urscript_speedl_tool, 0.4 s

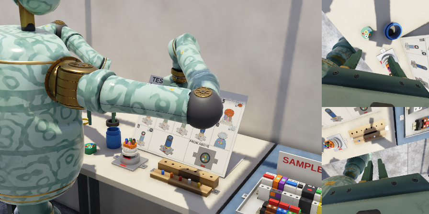R 70 474 1113, 0 100 0, 82 0 -57, 15. L -209 602 1372, 0 100 0, 97 0 23, 75. Base. Camera 748, 1 37 93, 100 -2 0

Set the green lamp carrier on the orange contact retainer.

speedl(in_tool([0.000, 0.000, 0.000, 0.00, 0.00, 0.00]), a=5) # right
rq_move(220) # right
speedl(in_tool([0.082, -0.101, 0.146, -0.01, 0.01, -0.54]), a=5) # left
rq_move(80) # left
set_base([0.000, 0.000, 0.000])
